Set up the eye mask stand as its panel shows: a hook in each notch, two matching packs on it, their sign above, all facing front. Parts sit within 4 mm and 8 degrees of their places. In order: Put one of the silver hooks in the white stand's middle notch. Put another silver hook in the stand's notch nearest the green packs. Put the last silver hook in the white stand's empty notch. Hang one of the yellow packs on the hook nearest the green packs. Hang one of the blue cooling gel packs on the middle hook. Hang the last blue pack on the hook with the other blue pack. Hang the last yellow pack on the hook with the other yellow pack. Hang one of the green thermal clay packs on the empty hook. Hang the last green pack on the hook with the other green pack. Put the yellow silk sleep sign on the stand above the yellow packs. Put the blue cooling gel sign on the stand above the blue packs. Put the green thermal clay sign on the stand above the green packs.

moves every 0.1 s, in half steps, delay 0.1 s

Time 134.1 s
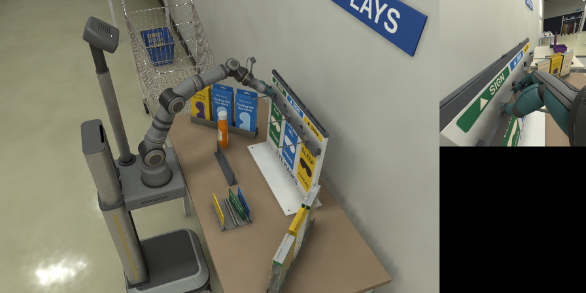C543 R549741595577559525531500405013t514521604i513556605m505538553e440726561

Rt499511498i501489498
Rt500513497i502488497
Rt500514496i502486496
Rt500516496i502485495
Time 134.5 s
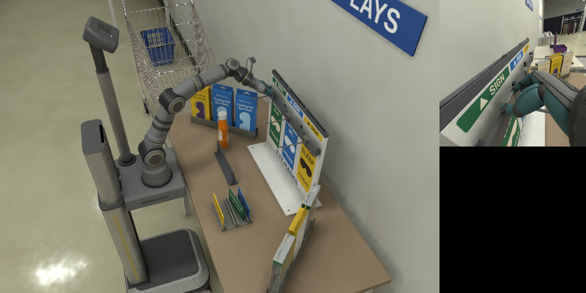C543 R549741595577559525531500405013t514521604i513556606m505538553e440726561

Rt500516495i502484494
Ri502484495
Rt500508498i501492498
R501498498t500500501i500500501
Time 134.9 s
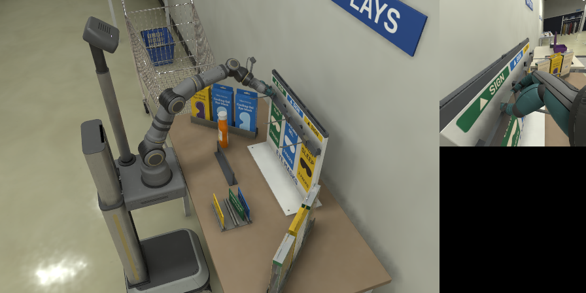C543 R549741595577559525531500405013t514521604i513555605m505538553e440726561

Rt500499500i500501500
Rt500498500i500502500
R503500499t499498500i500502500
Rt499497500i500503500
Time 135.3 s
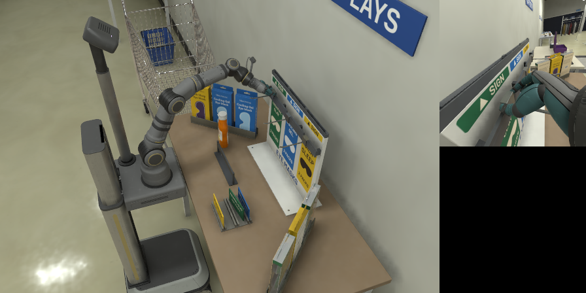C543 R548741595577559525531500405015t515519604i513557605m505538553e440726561

Rt499491500i500511500m500499504
Rt498490500i500513500m500499506
Rt498490500i500515500m500499507
Rt497492499i499514499m500500505
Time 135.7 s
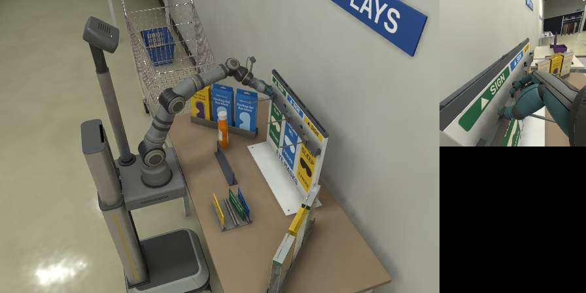C543 R548740595577559525531500405026t514511605i514564605m505536557e440726561

Ri499508499m500500504
Rt498500500i499501500
Rt499507500i500494501
Rt499514499i500486500m500500498
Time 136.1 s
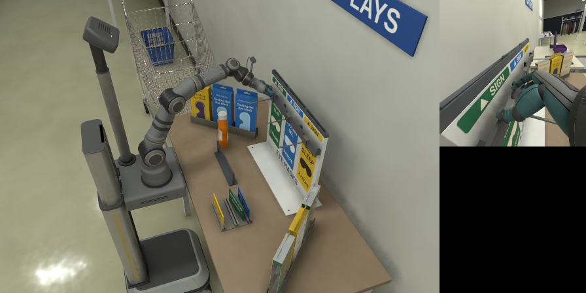C543 R549740595577559525531500405035t514507604i513573605m505536562e441726561

R500502500500500500500t500520497i501481498
Rt500517497i501483497m500500497
Rt499507499i500491498m500500497
Rt499487502i499511502m500500503
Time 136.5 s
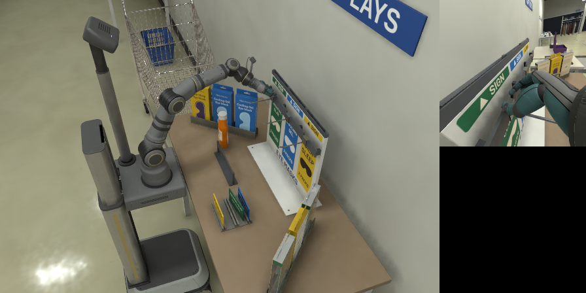C543 R548741595577559525531500405007t514526602i514554603m505536559e440726561

hold
hold
Rt499491501i499508501
Rt499495500i499505500
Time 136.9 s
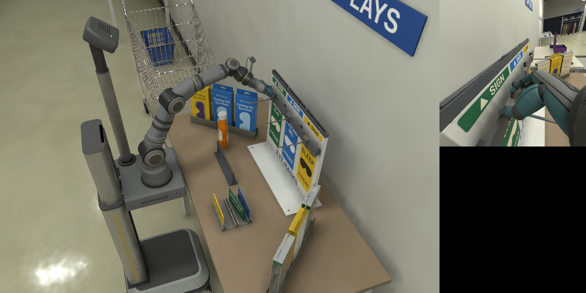C543 R548740595577559525531500405024t514514604i513565606m505536562e440726561

Rt498496500
Rt498497500i499504499
R502498496t498498500
R497488497
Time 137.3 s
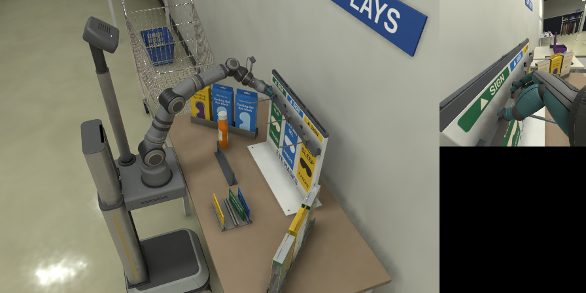C543 R548740595577559525531500405029t514511604i513568605m505536562e440726561

R482480492t498500500i499500500
R456472485t500509499i501492500m500500499
R428472475t501515498i501485499m500500497
R403474467t501502500i501498500m499500500
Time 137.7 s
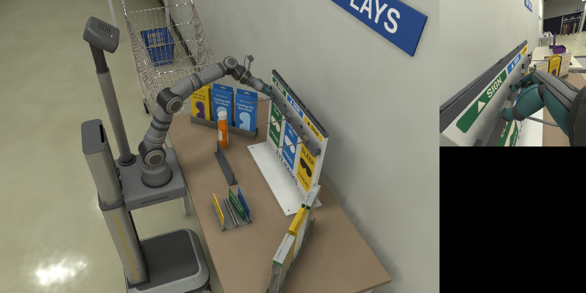C543 R545737594577559525531500405025t512513604i513566605m505536562e438725560

R392478462t500496501m500500501
R392484462
R408490467
R432494475i499502500
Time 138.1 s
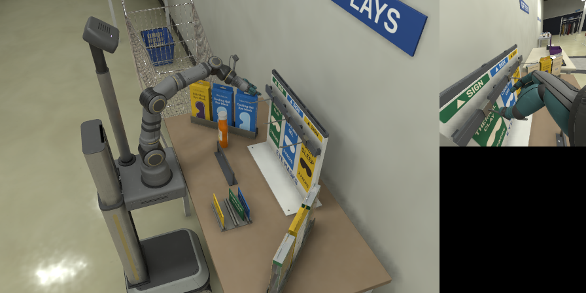C543 R528734588577558525531500405025t513513605i513565605m505536562e423719553

R457496484
hold
hold
hold
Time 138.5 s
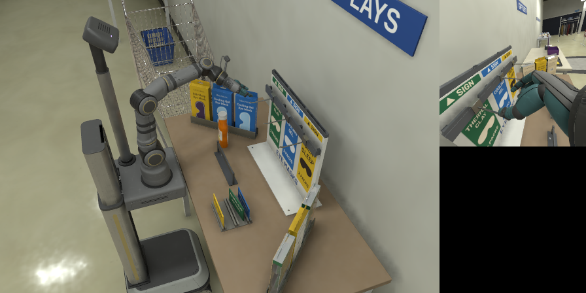C543 R520733585577558525531500405027t513512605i512567605m505536562e414718549

R501500498
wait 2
R505496498499500497500
R512484497498498490500
R522464494495494481500
R534438493494490469500
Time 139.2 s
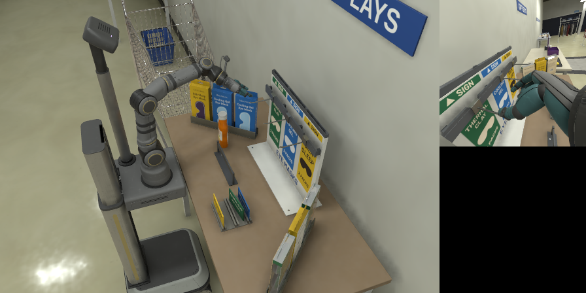C543 R520733585578558525531499405027t513512605i512567605m505536562e414718549

R543412492490484457500
R546388494485478448500
R543372497480472441500
R534362506471464435500e493500486
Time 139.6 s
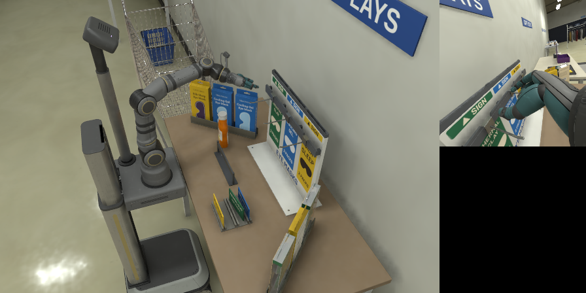C543 R527720584586542528537487408027t513512605i512567605m505536562e413718549

R522360520464456437500e493500482
R506370546456444442500
R486396583448432449500
R458436632442416464500
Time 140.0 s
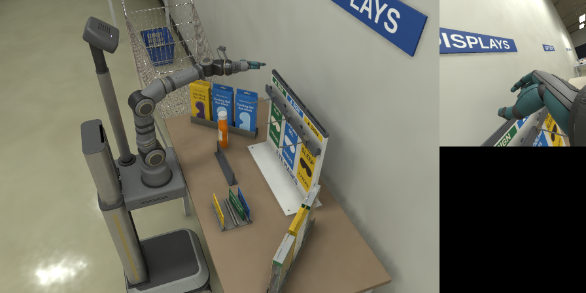C543 R531697588588518543546457422027t513512605i512567605m505536562e412718546

R427490678435404483500
R400544696429398504500
R382592682422404523500e502500494
R374626644414418537500e503500497
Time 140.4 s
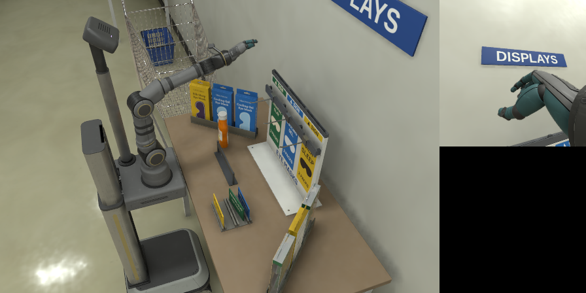C543 R521691613562527574565430470027t513512605i512567605m505536562e411718545

R380648592410440546500e503500499
R396656538407462549500e502500501
R415646489408482547500e504500502
R436626452412500542500e504500502
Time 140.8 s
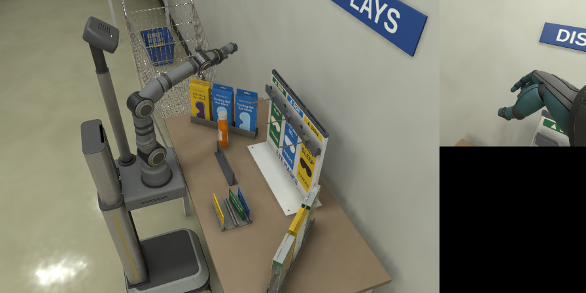C543 R500714632522571567580447530027t513512605i512567605m505536562e412718545

R452602429419514537500e506500502
R466578418426524529500e506500502
R477554418438528521500
R484534426451528513500
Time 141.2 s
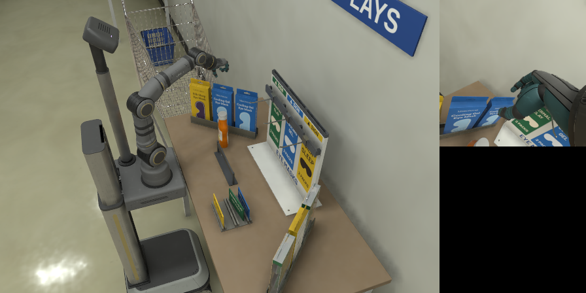C543 R490734622505596527589483543027t513512605i512567605m505536562e412718545

R489522439461524509500
R495512456473518506500
R498506475
R500502489493504501500
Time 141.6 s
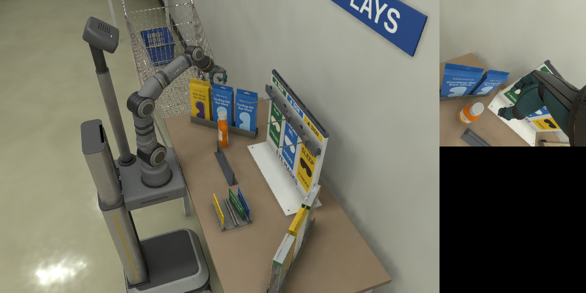C543 R488739611501600503595498532027t513512605i512567605m505536562e412718545

hold
hold
hold
Rt500499500i501501501m500500501
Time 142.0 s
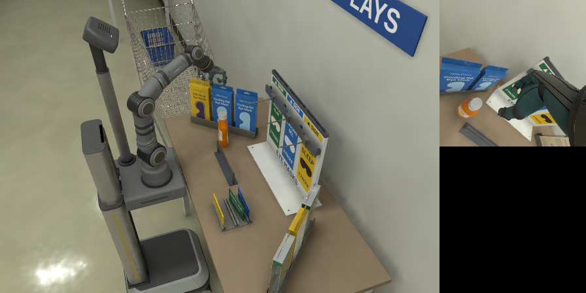C543 R487739610500600500595500530027t513512605i512567605m505536562e412718545

Rt500494500i502507501m499501511
Rt500486500i504512501m498512529
Rt500481499i506519499m499538540
Rt501485499i505514499m500546532
Rt500488498i504508499m501539515
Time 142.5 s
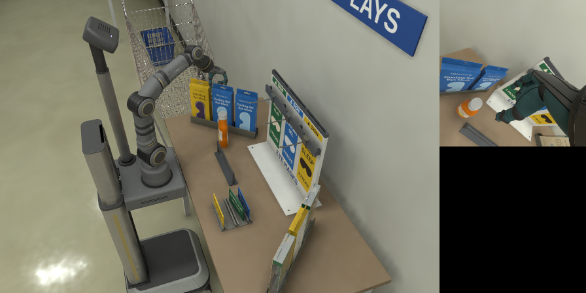C543 R487739610500600500595500530048t512501605i516579606m504546590e412718545

Ri502504499m502524503
Rm501512500
hold
R500500500t500503501i500496501m500496500
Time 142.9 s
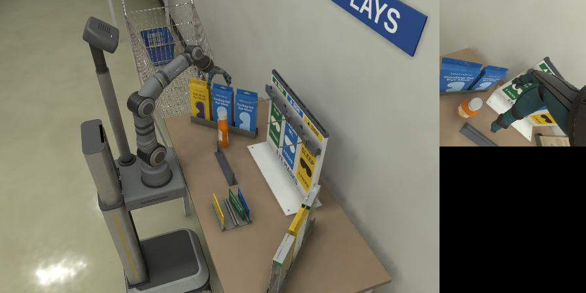C543 R487739610500600500595500530081t512490603i520588605m505587606e412718545

R497502507496496498500t500509502i500490501m500489500
R489506521493490497500t500511501i500488500
R476514544487480494500t500512501i500489500m500489500
R466520564482472492500t500510500i500490500m500489500
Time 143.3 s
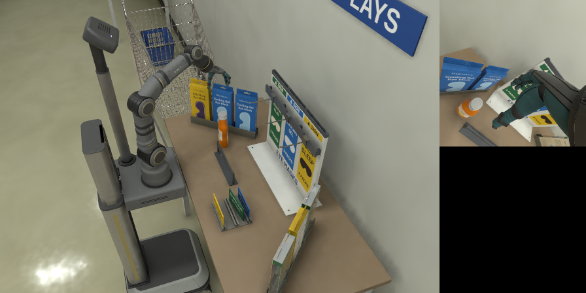C543 R487739611501600498595500532071t513496605i520579606m505580606e412718546

R459524580478466490500t500510500i500495500m500496500
R454526587475462487500t500503500i500496500m500495500
R452528590475460487500t500502500i500497500
R449530591476460485500t500502500
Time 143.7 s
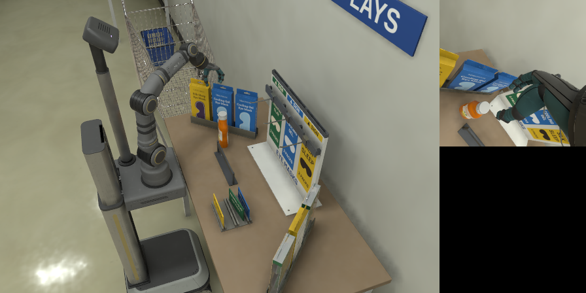C543 R481743622507599488588500548051t513507605i520571605m505572606e415718550

R449530591479460484500
R450530590479460482500
R448530589480460480500i500499500m500498500
R449532587481460479500t500506500i500496500m500495499
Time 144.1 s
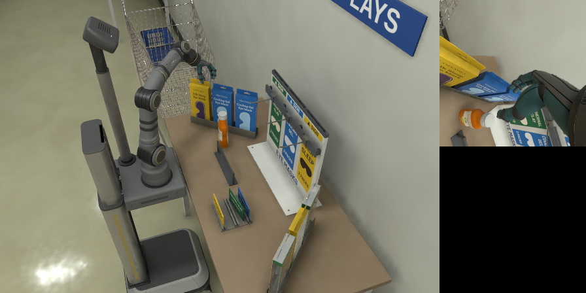C543 R473748637520595477575500566048t513509605i520568606m505569606e417719557

R449534587482458477500t500500499i500499500m500499500
R451538583484458478500t500500499i500501500
R452540580485460478500t500498500m500502500
R457540573487464479500
